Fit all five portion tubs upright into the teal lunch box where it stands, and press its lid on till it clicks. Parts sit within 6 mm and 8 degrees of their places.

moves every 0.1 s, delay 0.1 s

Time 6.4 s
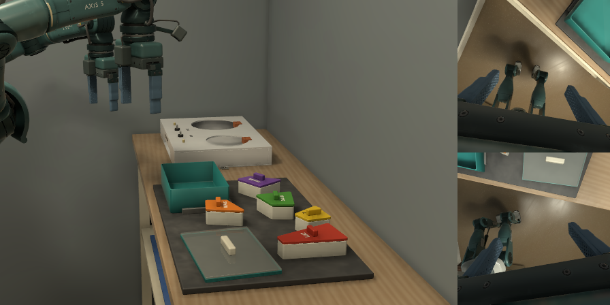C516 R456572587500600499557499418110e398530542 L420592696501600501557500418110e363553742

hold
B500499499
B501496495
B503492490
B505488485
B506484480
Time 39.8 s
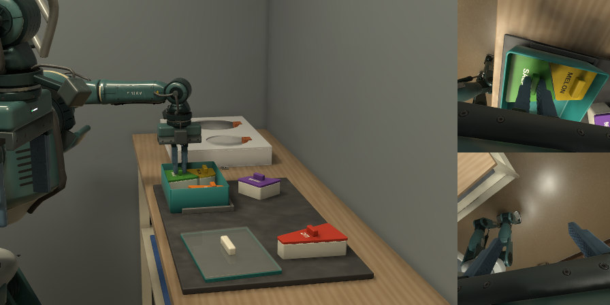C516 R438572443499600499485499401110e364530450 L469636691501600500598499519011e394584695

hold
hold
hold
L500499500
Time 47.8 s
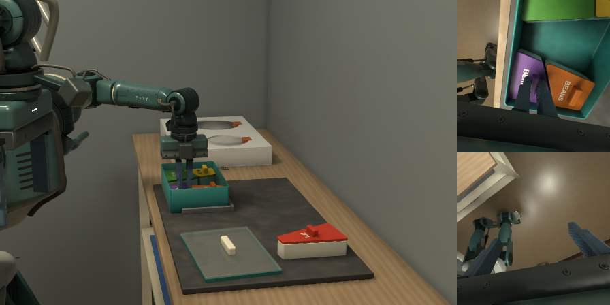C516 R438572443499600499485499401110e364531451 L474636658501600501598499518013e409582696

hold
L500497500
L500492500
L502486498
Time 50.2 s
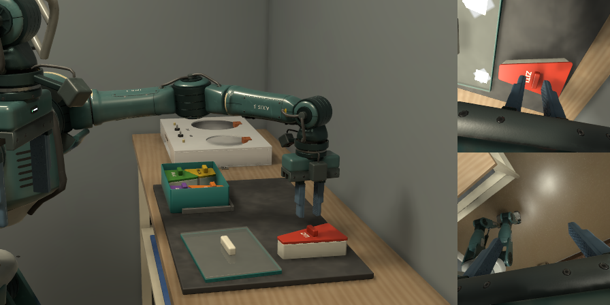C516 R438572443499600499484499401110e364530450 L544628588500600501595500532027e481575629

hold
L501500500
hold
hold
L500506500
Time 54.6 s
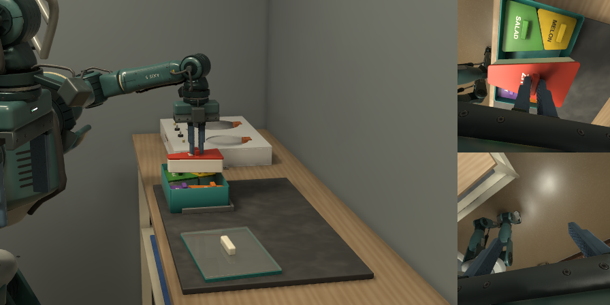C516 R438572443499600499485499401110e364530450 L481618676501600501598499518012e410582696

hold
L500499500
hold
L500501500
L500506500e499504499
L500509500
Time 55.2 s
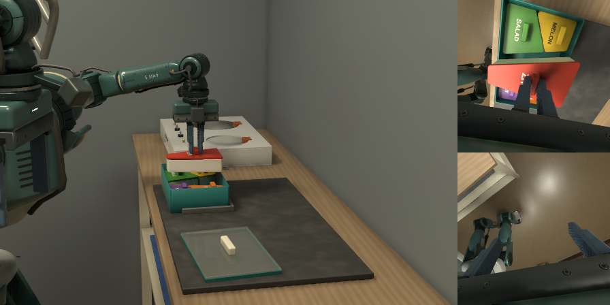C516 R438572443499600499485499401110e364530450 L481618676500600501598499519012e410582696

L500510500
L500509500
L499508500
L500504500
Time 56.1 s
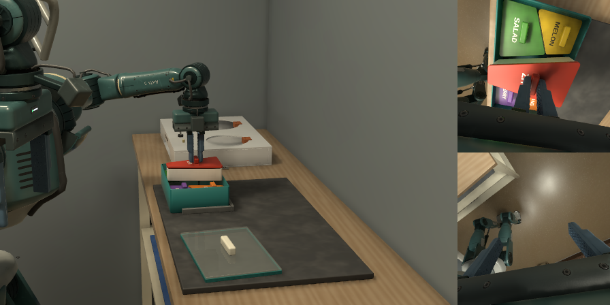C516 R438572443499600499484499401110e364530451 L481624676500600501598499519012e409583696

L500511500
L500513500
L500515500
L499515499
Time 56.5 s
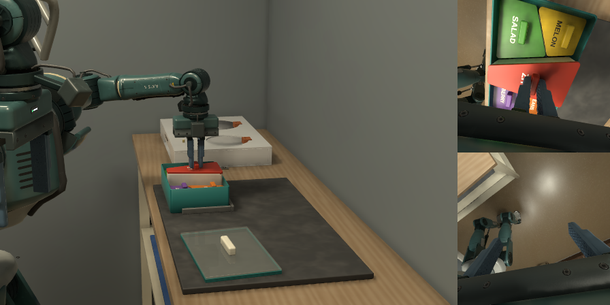C516 R438572443499600499485499401110e364530451 L481629676500600501598499519012e408583696

L499515499
L500513500
L500509500
L500506500
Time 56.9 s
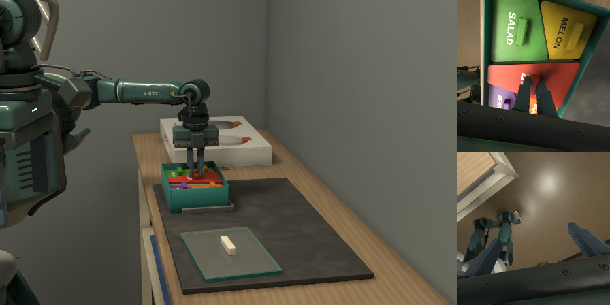C516 R438572443499600499485499401110e364530451 L481635676500600501598499518012e408583696

hold
hold
hold
L500501500500500500520
hold
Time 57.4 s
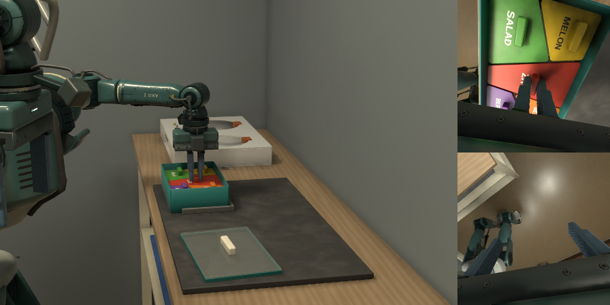C516 R438572443499600499485499401110e364530451 L481636676500600501598499518012e408583696

hold
hold
hold
hold
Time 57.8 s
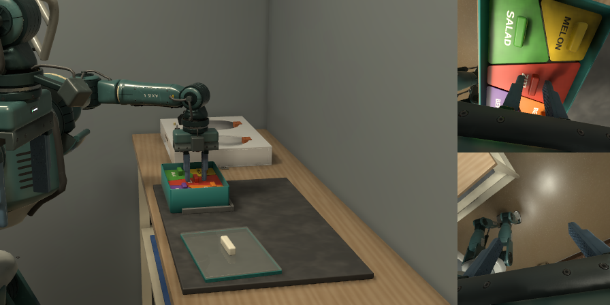C516 R438572443499600499485499401110e364530451 L481637676500600501598499518032e408583696

L500497500
L500493500
L500486499
L501480496
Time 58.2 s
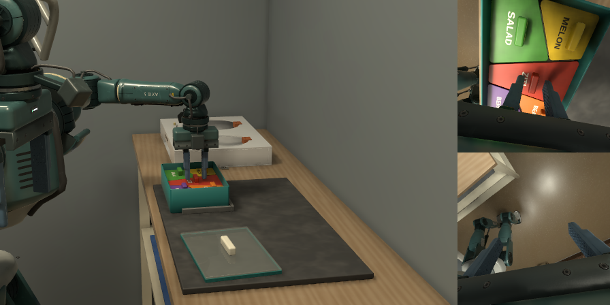C516 R438572443499600499485499401110e364530451 L481635676500600501598499518032e408583696

L503481486
L506490473500499500500
L510497458
L513500444500499500500
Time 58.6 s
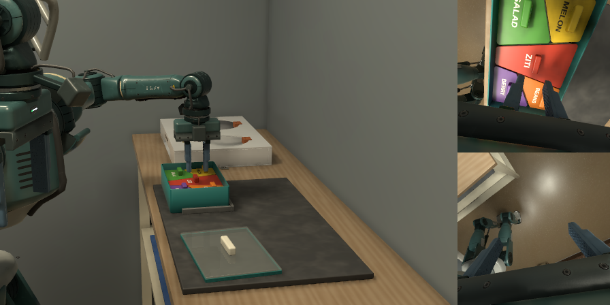C516 R438572443499600499485499401110e364530451 L482628668501600501598499519032e411582696

L515500434499498500500e546491491
Re499498500 L515500432e551487486
L515500430500498500500
L515499432500498500500
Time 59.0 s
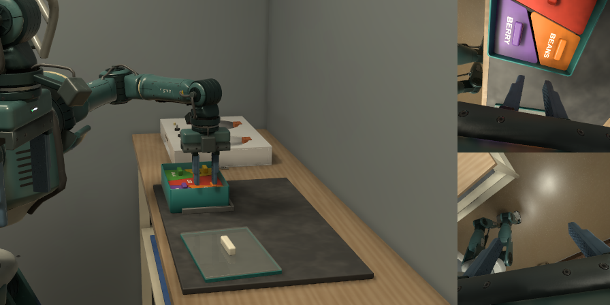C516 R438572443499600499485499401110e364530450 L489628637501600501598499522032e435577689

L515500430
L516500431499498500500
L516500432e551489456
L515500434500498500500
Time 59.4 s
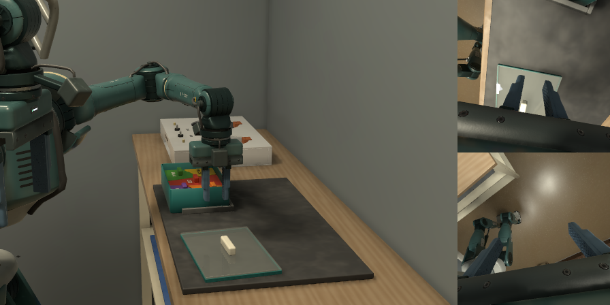C516 R438572443499600499485499401110e364530451 L495628611501600501597499524032e453574678

L514500440
L512500449
L509500465499499499500
L504500481
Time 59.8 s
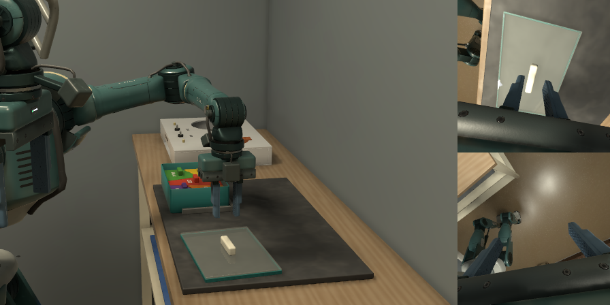C516 R438572443499600499485499401110e364530451 L501628586501600501597499526032e472571656

L502500493
L501500498
hold
hold
hold
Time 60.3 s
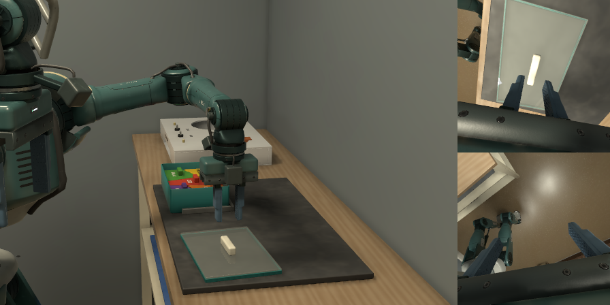C516 R438572443499600499485499401110e364530450 L501628584501600500597499526032e473571654

L500507500
L499515500
L499522500
L499523500
L500523500
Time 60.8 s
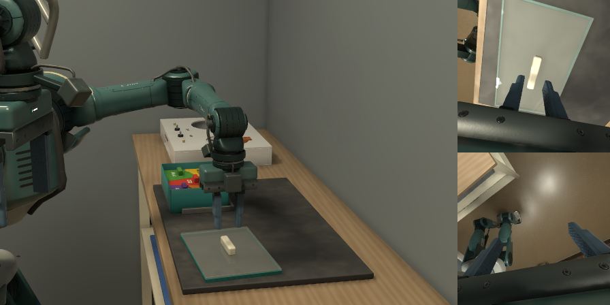C516 R438572443499600499485499401110e364530450 L501634584501600500597499526032e473573654

L500521500
L500518500
L500512500
L500506500
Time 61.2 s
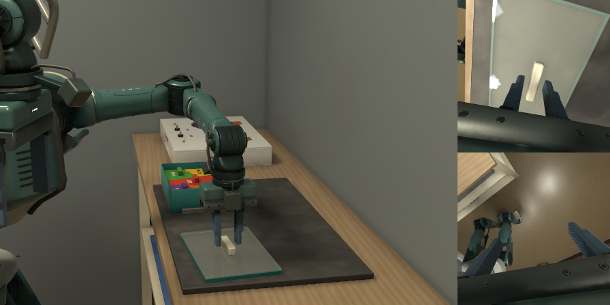C516 R438572443499600499485499401110e364530450 L501643584501600500597499526032e473578654

hold
hold
hold
L500500500500500500468
hold
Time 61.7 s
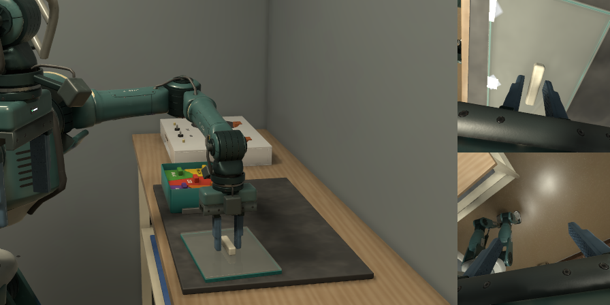C516 R438572443499600499485499401110e364530450 L501644584501600500597499526032e474578654

hold
hold
hold
hold
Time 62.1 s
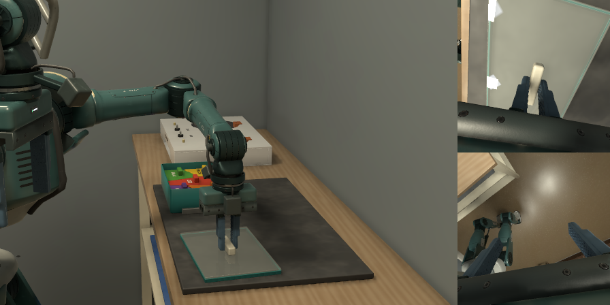C516 R438572443499600499485499401110e364530450 L501644584501600500597499526015e474578654

L500497500e500494499
L500492501e500492499
L499482505
L497471512
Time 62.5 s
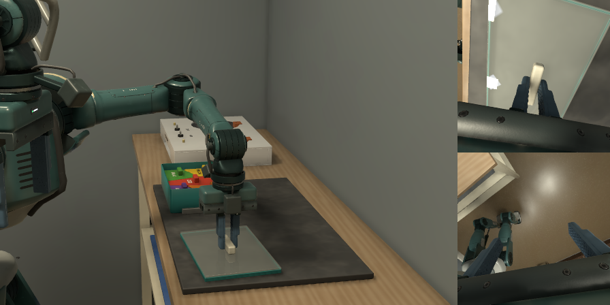C516 R438572443499600499485499401110e364530451 L501643584501600500597499526015e473577654

L494465525500501500500
L491464540
L488472552
L486484560500501501500
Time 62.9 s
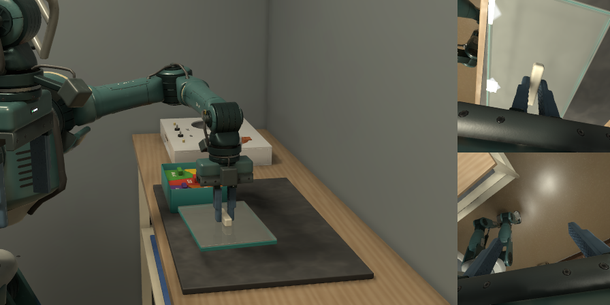C516 R438572443499600500485499401110e364530450 L498628597501600500597499525015e463571668

L485494564501502501500
L484499564501502500500
L484500565500502500500
L485500564
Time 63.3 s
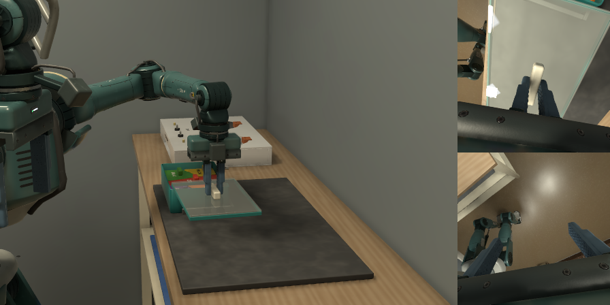C516 R438572443499600500485499401110e364530450 L491625624501600500597499523015e443575686

L485500564501501501500
L485500564501502500500
L485500564
L485500564500501500500
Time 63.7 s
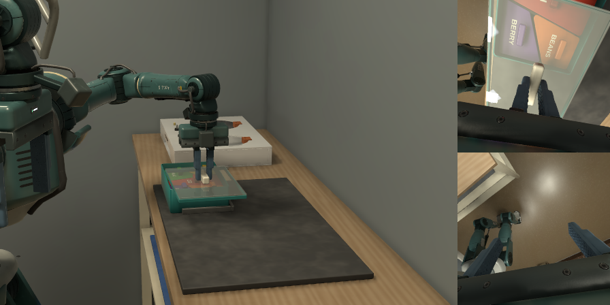C516 R438572443499600500485499401110e364530450 L485625651501600500598499520015e420580694

L486500557501501501500e464510504
L489500546501501500500e475509501
L493499532501501500500e483506501
L496499518e492502500
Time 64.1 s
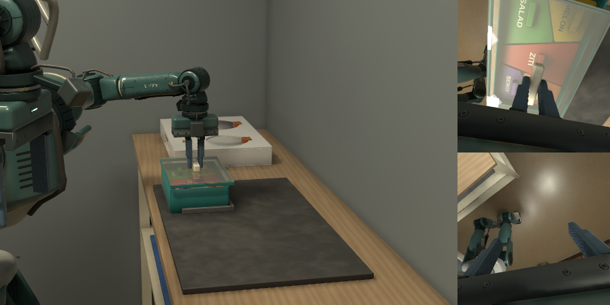C516 R438572443499600499484499401110e364530451 L480626671500600500598500519015e410583696

L499500507
L501500502500500500500
hold
hold
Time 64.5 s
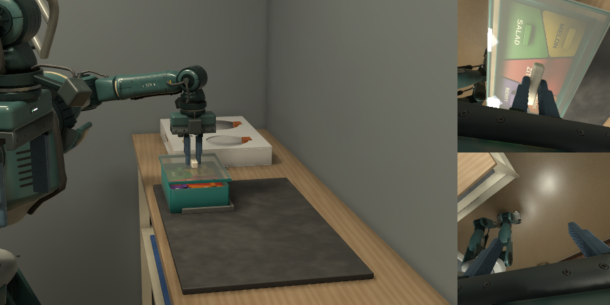C516 R438572443499600499485499401110e364530450 L479626676500600501598500519015e407584696

L500499499
hold
hold
L500499499
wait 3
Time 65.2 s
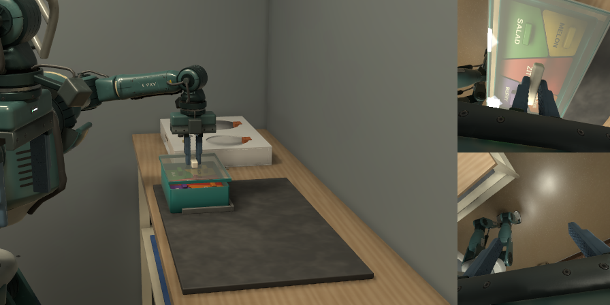C516 R438572443499600499485499401110e364530450 L479625676500600500598500519015e407583696

L500504500
L500507500
L499509500
L499508500
L500507500
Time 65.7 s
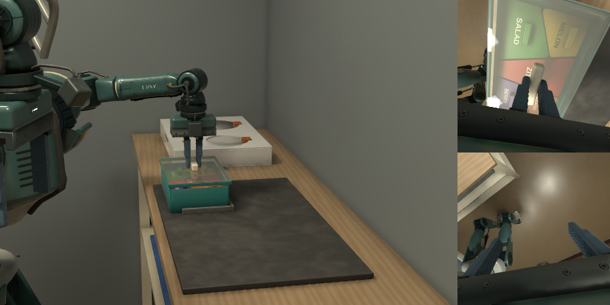C516 R438572443499600499485499401110e364530450 L479628676500600500598500519015e407583696

L500506500
L500505500
L500503500
L500502500
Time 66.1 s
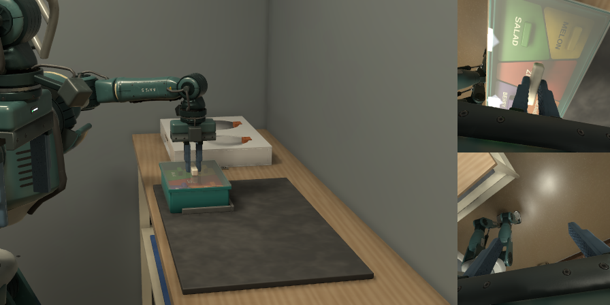C516 R438572443499600499485499401110e364530450 L479630676500600500598500519015e407583696

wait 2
L500505500
L500508500
L500512500
L500517500
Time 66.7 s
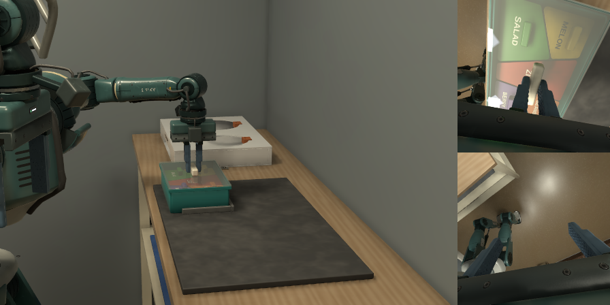C516 R437572443499600500485499401110e364530450 L479631676501600500598499519015e407583696

L499521500
L499524500
L499523500
L499525500
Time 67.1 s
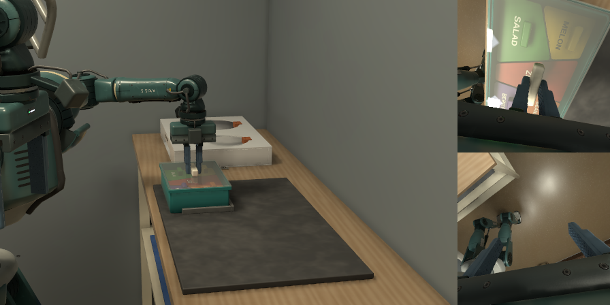C516 R437572442500600500485500401110e364530450 L479631676501600501598499519016e407583696

hold
hold
L500518500
L500511500
L500505500
